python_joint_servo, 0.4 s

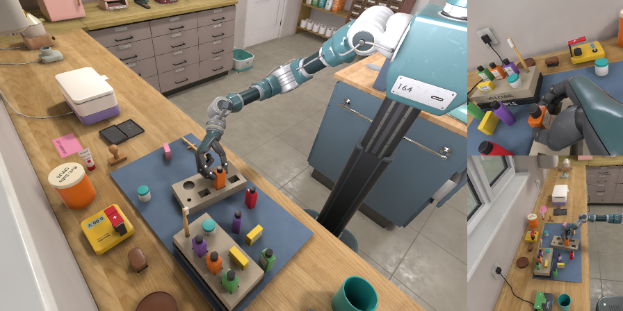R joints -15 42 18 91 98 -47 3, 476 -359 105, 26 78 -57, 94 -33 -1, 29, tips 15 24 124, 24 67 126, 6 67 125, -10 42 56, -22 42 51. Torso joints 857. Camera 880 -25 696, -59 -41 -70, -61 79 6
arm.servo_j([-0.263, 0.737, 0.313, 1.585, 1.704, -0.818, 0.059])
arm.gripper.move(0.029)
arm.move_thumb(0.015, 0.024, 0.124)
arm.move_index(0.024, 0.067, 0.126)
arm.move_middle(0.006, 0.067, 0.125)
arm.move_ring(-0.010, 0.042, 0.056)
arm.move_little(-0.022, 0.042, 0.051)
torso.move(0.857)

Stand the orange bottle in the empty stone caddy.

arm.servo_j([-0.245, 0.710, 0.298, 1.543, 1.709, -0.820, 0.007])
arm.gripper.move(0.014)
arm.move_thumb(0.017, 0.038, 0.121)
arm.move_index(0.023, 0.058, 0.124)
arm.move_middle(0.006, 0.061, 0.123)
arm.move_ring(-0.011, 0.042, 0.056)
